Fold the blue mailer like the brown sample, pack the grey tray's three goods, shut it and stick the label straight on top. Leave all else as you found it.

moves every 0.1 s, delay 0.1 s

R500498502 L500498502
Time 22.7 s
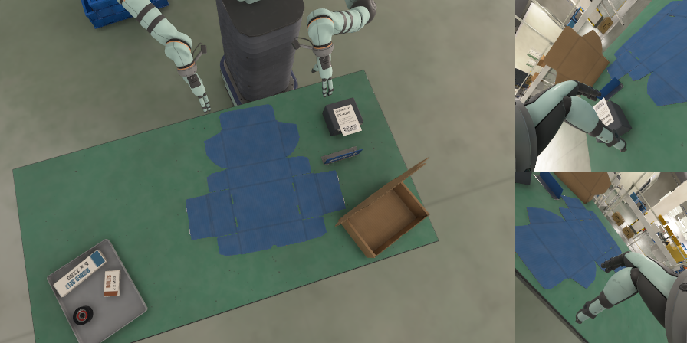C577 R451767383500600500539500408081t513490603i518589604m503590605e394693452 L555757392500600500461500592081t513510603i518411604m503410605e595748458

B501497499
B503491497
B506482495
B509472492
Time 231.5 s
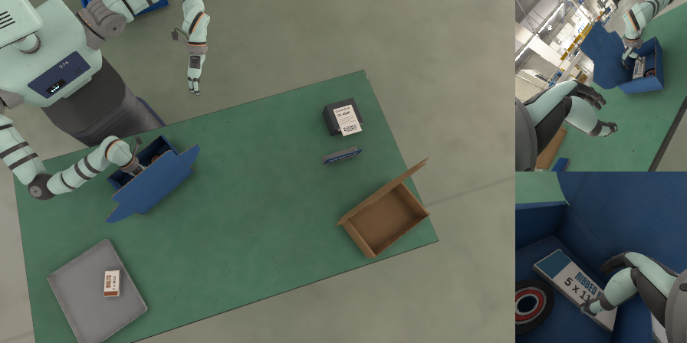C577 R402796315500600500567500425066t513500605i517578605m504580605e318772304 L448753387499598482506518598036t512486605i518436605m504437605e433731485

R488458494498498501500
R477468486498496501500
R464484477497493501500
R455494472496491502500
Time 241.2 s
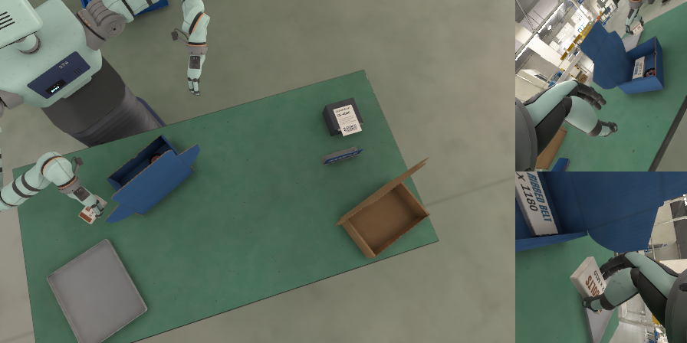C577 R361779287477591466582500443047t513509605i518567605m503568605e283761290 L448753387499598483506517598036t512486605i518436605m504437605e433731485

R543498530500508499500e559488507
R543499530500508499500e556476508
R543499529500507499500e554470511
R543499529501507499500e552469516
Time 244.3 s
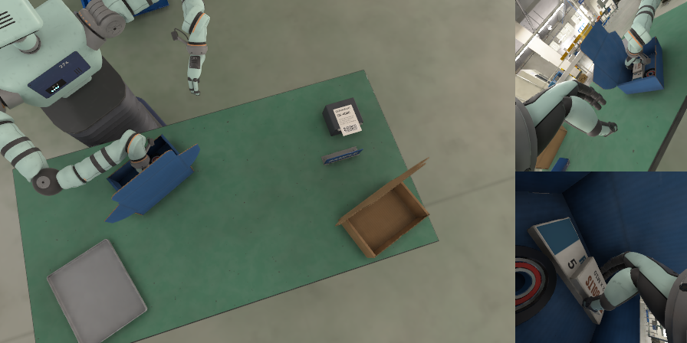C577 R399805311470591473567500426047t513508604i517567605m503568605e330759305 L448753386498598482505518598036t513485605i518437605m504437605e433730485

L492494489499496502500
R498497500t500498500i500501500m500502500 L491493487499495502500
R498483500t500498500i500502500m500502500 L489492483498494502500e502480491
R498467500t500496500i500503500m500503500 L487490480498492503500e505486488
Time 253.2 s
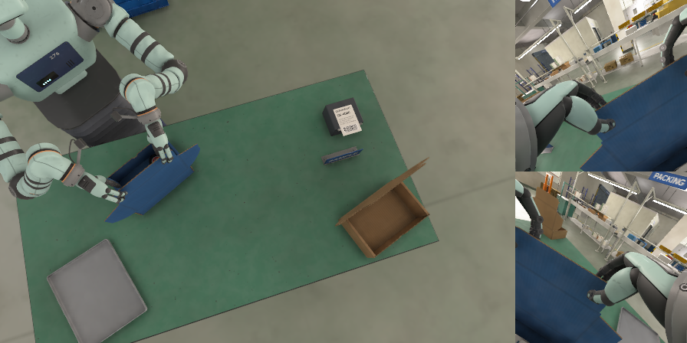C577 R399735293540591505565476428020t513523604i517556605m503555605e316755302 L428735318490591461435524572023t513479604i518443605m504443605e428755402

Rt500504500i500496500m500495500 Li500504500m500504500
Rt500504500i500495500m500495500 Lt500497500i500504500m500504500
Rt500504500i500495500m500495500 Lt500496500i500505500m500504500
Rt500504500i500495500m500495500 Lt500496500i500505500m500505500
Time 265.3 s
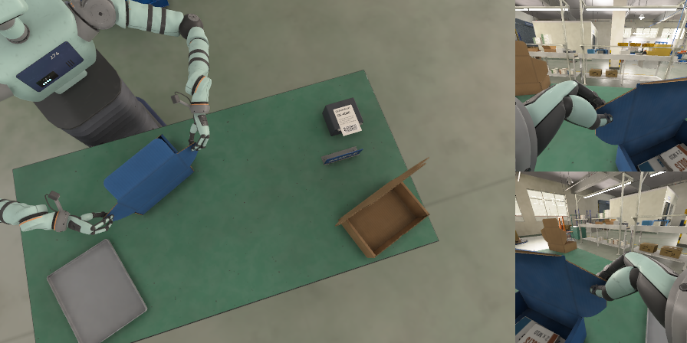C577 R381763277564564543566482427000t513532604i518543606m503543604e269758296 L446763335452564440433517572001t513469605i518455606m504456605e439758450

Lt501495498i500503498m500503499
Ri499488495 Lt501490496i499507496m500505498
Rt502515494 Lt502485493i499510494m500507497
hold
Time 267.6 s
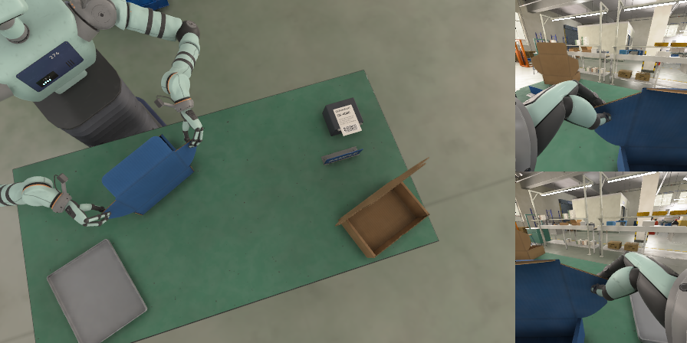C577 R378763280576564511529482406000t512533604i518543606m504545605e270770302 L442763338481564426409517538000t512467604i518457604m504456606e433770448

R497500516500517500500 L484500505500484500500
R499500518500516500500t503513495m500493496 L481500503500485500500
R501500521500514500500 L479499501500486500500
R503500522500513500500e529517516 L477499500500487500500
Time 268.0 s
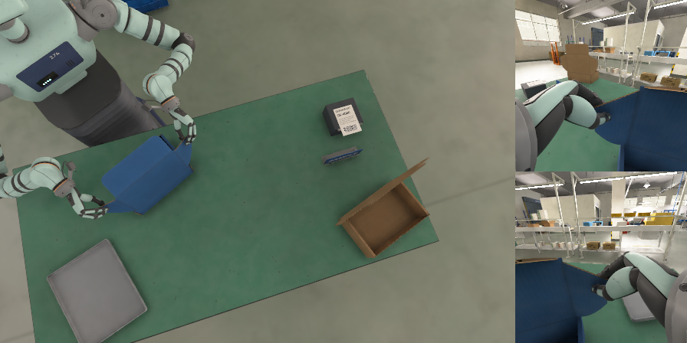C577 R376763285577563494507482402000t512533604i518543606m504544604e276778307 L438764340498564423403517517000t512466603i518456605m505456606e428777442

R503500518500509500500m500495498 L481499499500490500500
R502500511500504500500
hold
R501499503500499501500i499486494m500498499
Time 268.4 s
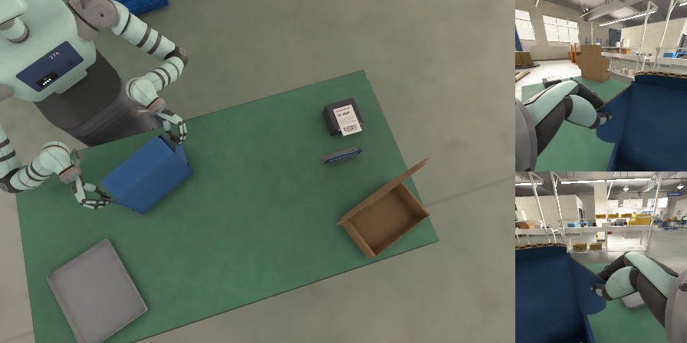C577 R377763291576563482492482402000t514533604i518544606m504542604e285783313 L432764340509563423402518503000t514467604i518455605m505458605e421783434

hold
Ri497487495
R501499504t498509497i495492497 L496500500500501500500t500492497i499506498m500503498
R501499507500498499500t499502499i498499499m500501500 L493500500499501500500t500498500i500501500m500501500
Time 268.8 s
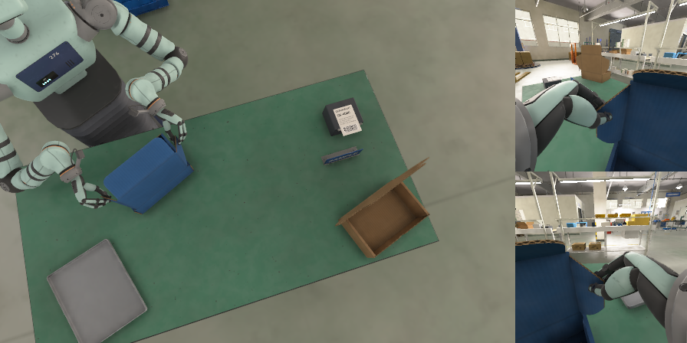C577 R377764291576563482492482402000t516532604i522544606m504541603e285783313 L432763340509563423402518503000t514467604i518455605m505459605e421783434

R501499510500498498500t499500500i501501500m500502500 L490500500498502500500t500501500i500499500m500499500
R502499512500497498500t499499500i501502501m500503501 L488500499498503500500t500501500i500499500m500498500
R504500515500496499500t499499500i501503501m500503501 L486500497499504501500t500502499i500499499
R507500517500494500500t499499499i500503500m500503500 L484499496500505501500t499503500i500499499m500497500
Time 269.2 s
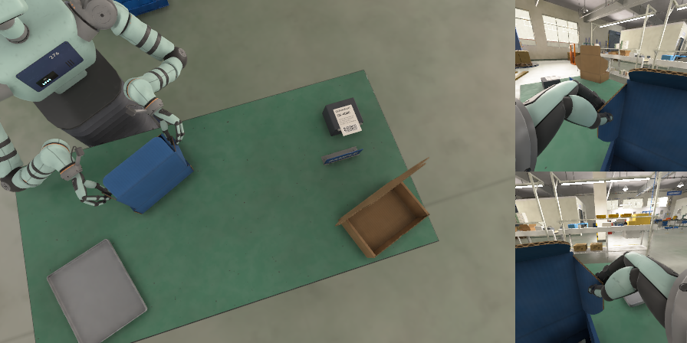C577 R377764294578561484493482402003t516529605i521545606m504543604e285785314 L428764340508561421402518504002t514469604i518452606m505456605e419785434

R509499517500492500500t498494499i500510499m500508500 L483499495500507500500t499508500i500494499m500490500
R510499516500488500500t497487499i499513496m500514501e496492490 L484500492500511500500t498515500i500489499m500485500e510492503
R511500514500485500500t496481499i497521494m500517502e492488486 L486500491500514500500t498521499i501484498m499484500
R512500513500484500500t497477498i497524493m500518501e492487486 L488499491500516500500t498525498i501480498m499482500
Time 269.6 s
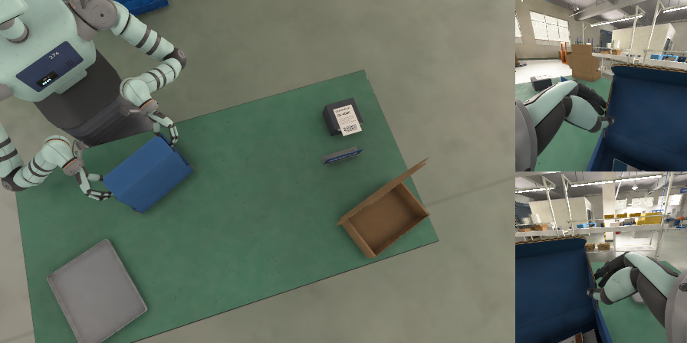C577 R381764300579560491503482402019t515522604i520556606m504551604e285784313 L422764338500561421402517514020t514477604i517442605m505447605e420784434

R509500510500483500500t499487500i496521495m500515501 L490499492500517500500t499512500i501483498m499486500
R503500505500482501500t500497500i497513497m500509500 L494499497500517500500t500502500i501489498
R495500500500482501500t500503501i498504500 L500499505500518500500i501497500
R488499495500482500500i498499502 L506499512500518500500i501501501
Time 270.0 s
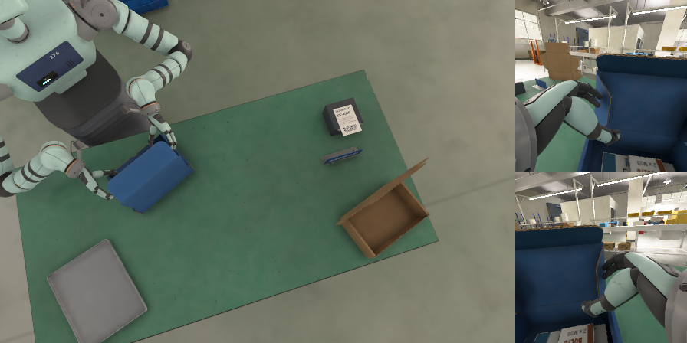C577 R384764304578561514530482406061t512504604i515584599m504572605e276775305 L418764335478561424410517540059t512495604i518418602m504429605e429776442

R483499492501482500500i500495504m500501500 L510499516500518500500i500505501
R482499489501482500500i500492504 L512500517500518501500i500506501
R483499487500482500500i500490504e467460486 L514499516500518501500i500507501
R485499484500482500500i501490503 L518499513500518500500i500506502
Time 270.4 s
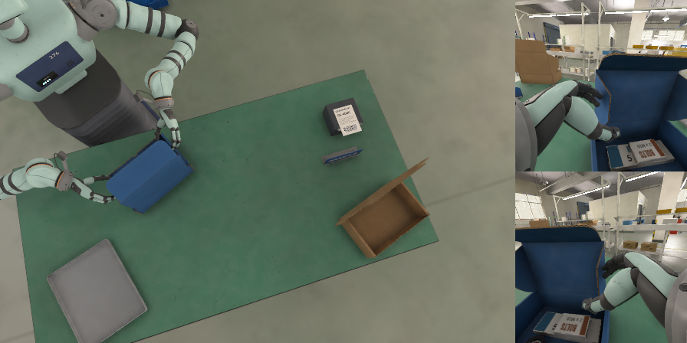C577 R377765301571561534554483418058t512506604i514581603m503572605e260761299 L422765342458561433424517563056t513494604i518423604m504428605e436762458

R487499481501482500500 L520499511500519500500
R490498478501482500500i502495501 L523498508500518501500
R496496475500483499500i503498500 L525496502499516501500e509474494
R507494475500484498500 L524495490498516501500
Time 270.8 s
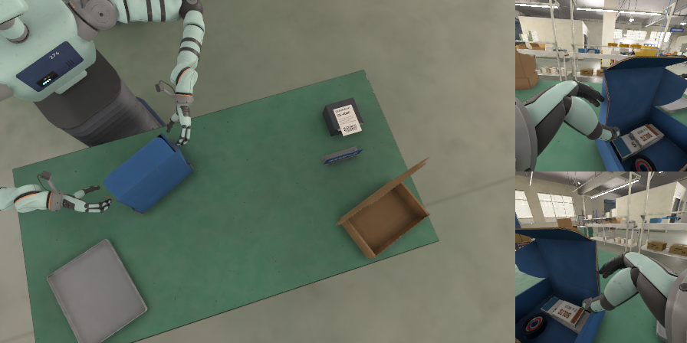C577 R372765292559562552574483435054t512506604i516572606m503573605e256745294 L431765346442561446443516581053t513494604i518427605m504428605e441745461

R517495477501483497500 L522495481498517501500
R521496478502483497500 L520496477497518501500
R518496483501486498500 L516496481497515501500
R508497492500492499500 L507496491499507501500
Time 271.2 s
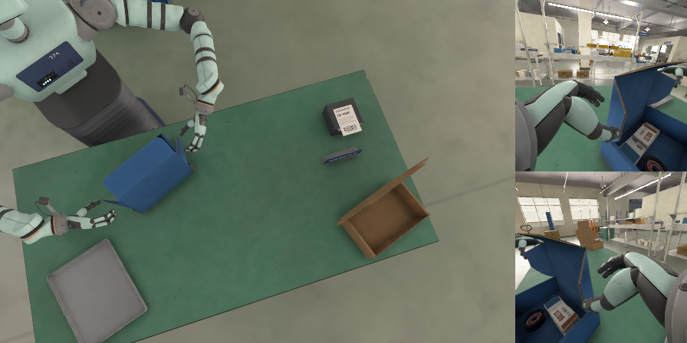C577 R379764282547558567587481455053t512506604i518572605m503573605e273753293 L441764338429558461465518592053t513494604i518428606m504428605e441753444

R500497500
hold
hold
R500499500 L500500500500500500500
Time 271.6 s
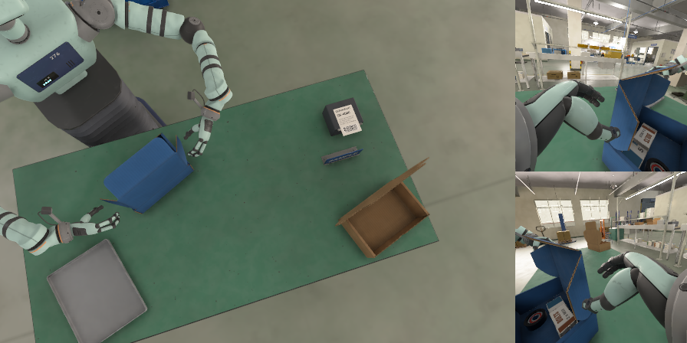C577 R379763281544558568589481459053t512506604i518572605m503573605e275753293 L442763337427558463468519593053t513494604i518428606m504428605e441753443

R501499500 L500500499
R508499505 L493499494
R516498511 L485498489
R515498517 L482498489
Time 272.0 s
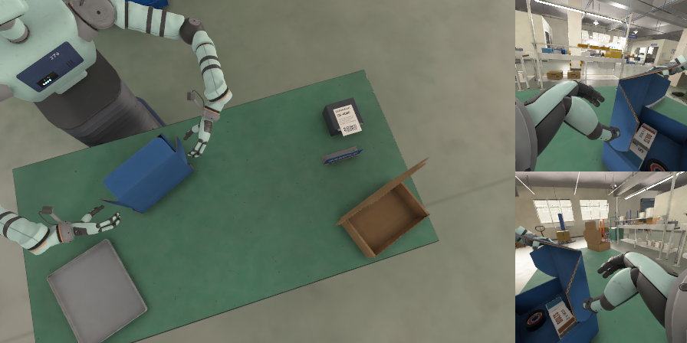C577 R381763281544558569589481459053t512506604i518572605m503573605e276753293 L441764336427558464468518593053t513494604i518428606m504428605e441753442

R510499522499500499500 L481498493499500499500
R508499523499500498500e501500500 L480499494498500499500
R509499522499500498500e503499500 L480499493498500499500t500499501
R507499517498500498500t501501500e504502501 L484499494498500498500
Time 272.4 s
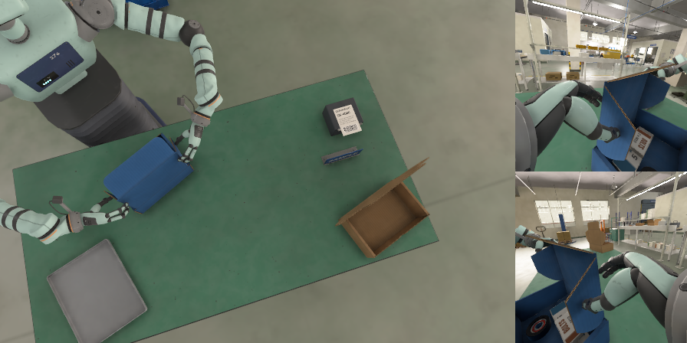C577 R387763291545558568589479459053t512506604i518572605m503573605e278753293 L432764331428558463468520593054t512494604i518428606m504428605e441755440

R503499512497500498500 L489499498497500497500
R498501510494500495500t502501500 L490501504494500495500
R493503511491501492500 L490503509491500492500t501499500
R489505514489500489500t502500500 L488505512488500490500t501501500
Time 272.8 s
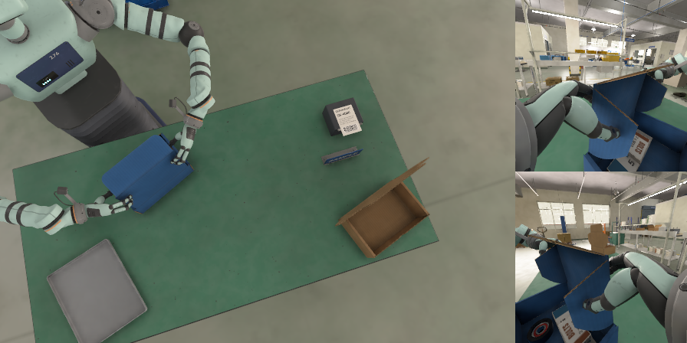C577 R388764295548560564587471461053t512506604i518572605m503573605e275756294 L427764331431560459470529591053t512494605i518428606m504428605e440758443

R487507515487500488500 L487507514487500488500t500495500i500504500m500502500
R487508514486500487500 L487508514486500487500t500494500
R488509514486500487500 L488509514486500487500i500505500m500503500
R489511514486500487500 L488511513486500488500t500495500m500503500
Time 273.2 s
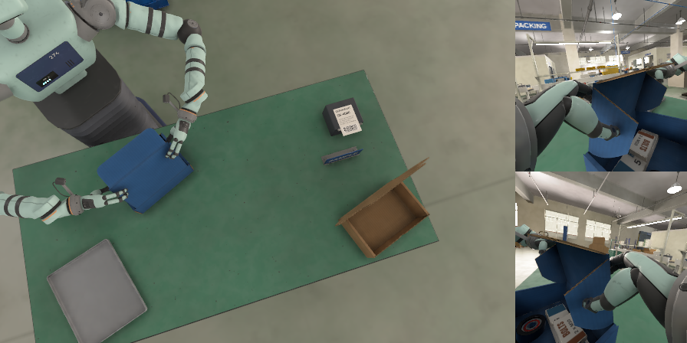C577 R383768301560562551580449469053t513507604i518572605m503573605e267766300 L422768336443562446477551583050t513491605i518429606m504430605e434767451

R489512513486499487500 L488512512486500488500i500506500m500503500
R489513512486499487500 L490513512486500487500i500505500
R490515511487500487500 L491514512486501487500t499498500i500504500
R491515510487500488500 L491515511485501488500t499499500i500503500m500499500
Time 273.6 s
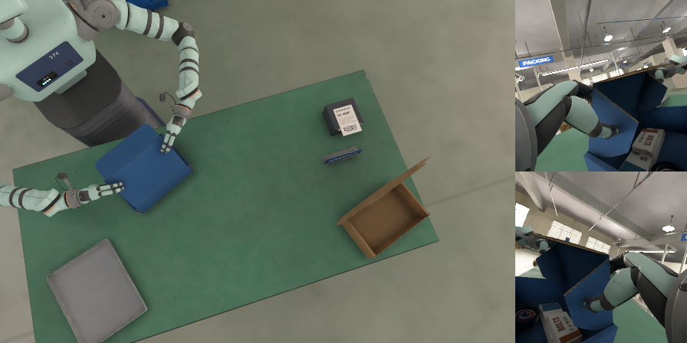C577 R379773305571559538568429483053t513507604i518572605m503573605e264781312 L418773341454559434489570570047t513490605i518429606m504433605e422781456

R492515509487500488500 L492515510486500488500t499500500
R495510506491500491500t501499501 L496510507491500492500i500503500
R498503503 L499503503496500497500
L500500501t500500499
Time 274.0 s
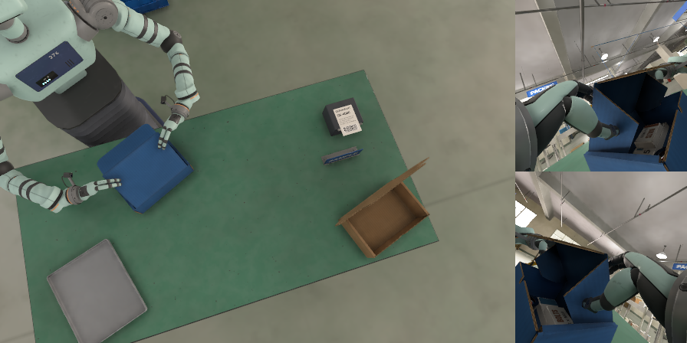C577 R376778308580553529557418495053t513507605i518572605m503573605e264790323 L416779344462553424500582558049t513492605i518429606m504432605e412790456

R500500501500500500500t501498500 L500499501500500500500i500502499
Rt500504500i499496500m500498500
Rt500506500i499495500 Lt500499500i499502500
Rm500498500
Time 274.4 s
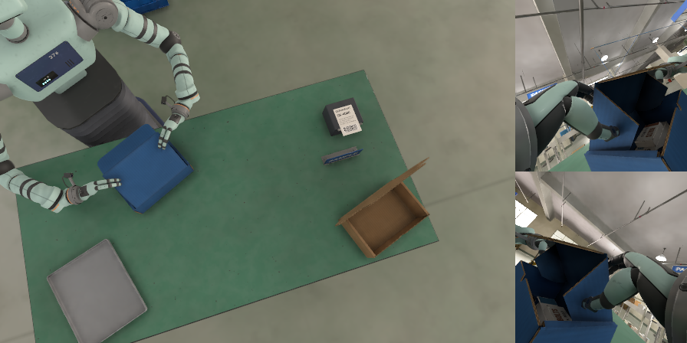C577 R376779308580553529557418495051t513508605i518571605m503572605e264790323 L416779344462553424500582557050t513493604i518429605m504432605e412790457

Ri500495500m500498500
Rt500504499m500498500
R500498501500500502500t500502500i500497500m500499500 L499497501503500500500t500499500i500501500
R499497501499500506500t500500501i499500500m500501500 L499493503511500501500t500499500i501500500
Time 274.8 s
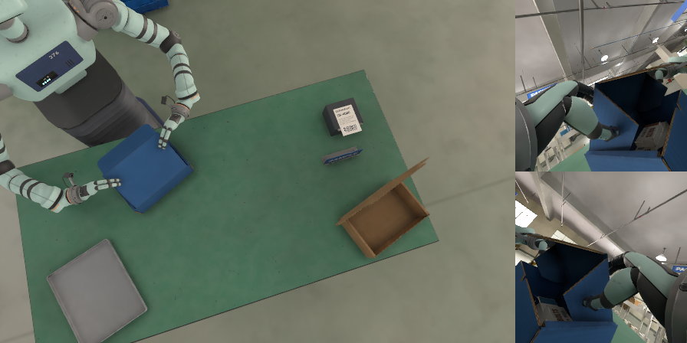C577 R376779308579553529557418495048t513509605i517571605m504570605e264789322 L416779344462554425500581558050t512493604i517429605m504432605e413789457

R498497501499500508500t500499500i500501500m500502500 L500489504516500502500t500501500i500499500m500499500e542461512
R497497501499500509500t500498500i500501500m500503500 L500488505517500502500t501502500i500498500m500498500e543454509
R497497501499500509500t501497500i500501500m500504500 L500488506517500501500t501503500i500497500m500497500e536454504
R497496501499500509500t502497500i500501500m500504500 L499488506518500501500t501503500i500496500m500496500e530455500
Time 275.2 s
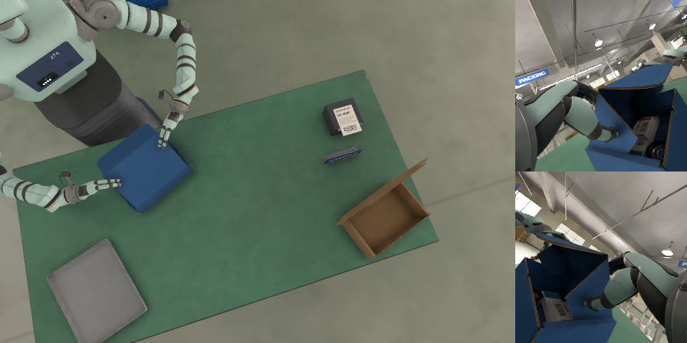C577 R375778308573562529565425495052t511508605i517574605m503571605e261784316 L416776345461567437499568573052t511494604i518428605m504431605e426776461

R497496501498500509500t502493500i500505500m500506500 L499488505518499501500t500506500i500493500m500491500
R498497501499500509500t502493499i501505500 L499488504518499501500i500496500
R498496501499500509500t500496499i501504500 L499489503518499500500i500498500m500495500
R498496501499500509500 L498489503518498498500
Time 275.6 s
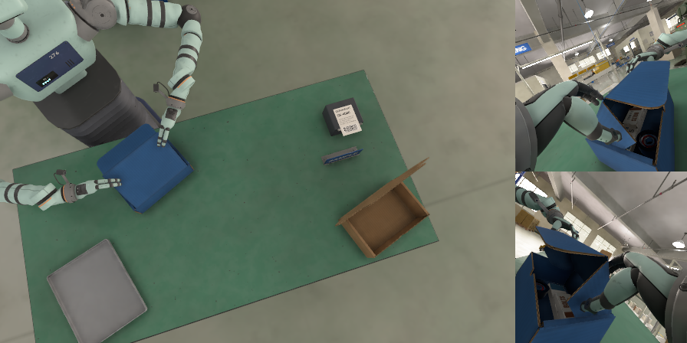C577 R374778308563573527576435496065t513501605i517580605m503578605e259772306 L416771348461583459497543590065t512500604i518422606m503422605e439754458

R498496501499501509500 L496489502517497496500t501500500
R498496501499501508500e502481487 L495489501516496495500
R499496501499500507500i501499500 L494489501516496494500
R499496501499500507500i501498501 L494490500516496493500
